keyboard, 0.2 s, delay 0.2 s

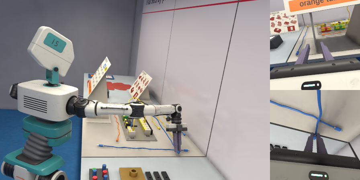R 351 717 1365, 13 92 -36, 94 0 34, 13. L -401 660 2039, 95 24 19, 20 0 -98, 44. Base. Camera 752, 3 25 97, 99 -11 0

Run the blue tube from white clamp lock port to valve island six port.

R> a18 r25 w30 i7 q1 j2 x13
